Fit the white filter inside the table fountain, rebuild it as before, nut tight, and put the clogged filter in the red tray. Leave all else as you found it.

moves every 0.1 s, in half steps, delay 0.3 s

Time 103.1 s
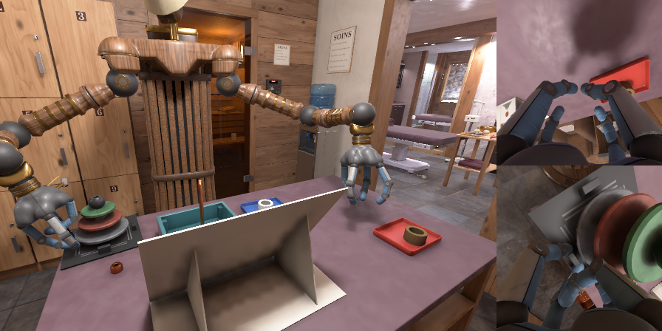C519 R371611399531594514571487431054t500469681i474500614m500543679r488512680e280546468 L599590435501597475576516564057t500517679i517500679m501441679r441500679e582535554

L390490547501552506500e500504524
L390488547499552508500
L390488547499552508500
L390488547497552509500
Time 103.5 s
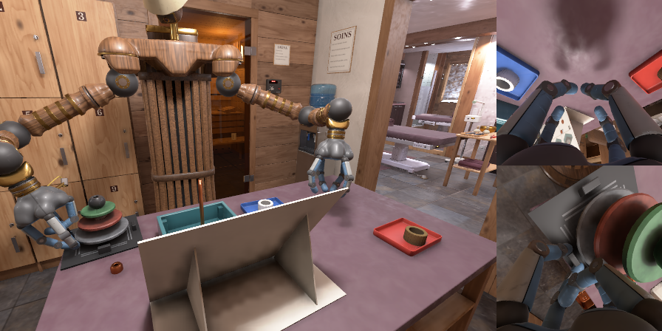C519 R371611399531594514571487431054t500469681i474500614m500543679r488512680e280546468 L574587445491597479594516530057t500517679i517500679m501441679r441500679e582537562

L392488547495552509500e494512513
L395492544495550509500e495512507
L407510528495538507500e491522497
L425528511497524507500e488528490
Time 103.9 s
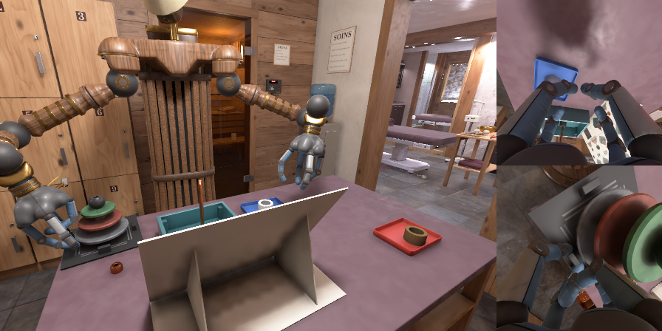C519 R371611399531594514571487431054t500469681i474500614m500543679r488512680e280546468 L550585456479596483598520491057t500517679i517500679m501441679r441500679e581539568

L450530502499512504500
L473526498
L490514498
hold
